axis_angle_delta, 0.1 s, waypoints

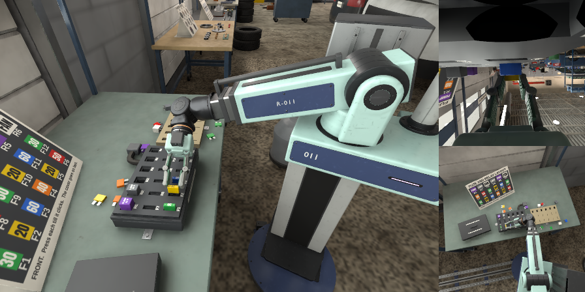R 332 -376 95, 84 35 -42, -38 92 0, 28. Base. Camera 646 -88 537, -71 -35 -62, -44 90 0

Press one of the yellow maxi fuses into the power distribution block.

position: 0.1 0.0 -1.0; rotation: -0.35 0.93 -0.11 0.1; gripper: 1.8
base: 0.1 0.0 0.0
